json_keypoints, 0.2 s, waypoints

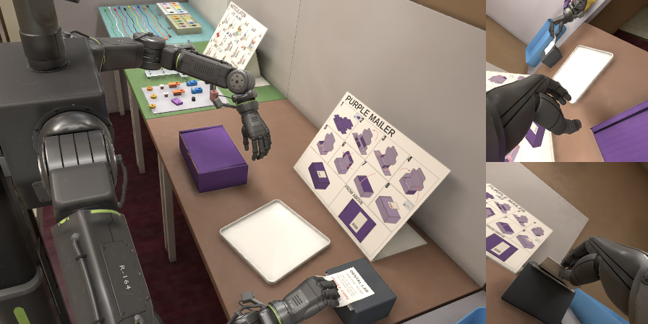R 498 -341 95, 86 12 -50, 50 -1 87, 0, tips 13 37 103, 19 44 105, 3 45 104, -10 43 101, -24 42 92. L 520 116 140, 3 2 -100, -10 99 2, 37, tips 13 -14 104, 18 -64 105, 4 -64 105, -10 -64 102, -23 -66 92. Base. Camera 92 -739 807, 34 73 -59, 92 -39 6
{"right": {"points": [395.2, -356.1, 154.9, 493.3, -341.3, 86.7, 503.3, -341.5, 104.0], "thumb": [12.9, 36.6, 103.4], "index": [18.7, 44.3, 105.4], "middle": [2.8, 44.7, 104.5], "ring": [-10.3, 42.5, 101.5], "little": [-23.6, 41.8, 91.6]}, "left": {"points": [516.1, 113.8, 260.3, 517.2, 144.5, 140.8, 523.0, 88.0, 139.9], "thumb": [12.8, -14.4, 104.4], "index": [17.8, -63.7, 105.2], "middle": [3.8, -64.1, 105.2], "ring": [-10.4, -64.5, 102.0], "little": [-23.0, -66.0, 92.0]}, "base": [0.0, 0.0, 0.000]}

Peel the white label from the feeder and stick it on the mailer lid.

{"right": {"points": [378.0, -356.0, 205.2, 475.9, -340.7, 136.8, 486.2, -340.9, 154.6], "thumb": [13.9, 49.6, 97.4], "index": [16.7, 33.3, 100.3], "middle": [3.3, 40.1, 102.2], "ring": [-10.0, 40.8, 100.7], "little": [-22.6, 40.8, 91.6]}, "left": {"points": [515.9, 113.9, 260.3, 516.9, 144.6, 140.9, 522.8, 87.8, 140.0], "thumb": [13.0, -14.4, 104.4], "index": [17.8, -64.6, 105.3], "middle": [3.8, -64.3, 105.3], "ring": [-10.5, -64.3, 102.0], "little": [-22.9, -65.8, 91.8]}, "base": [-0.1, 0.2, 0.000]}
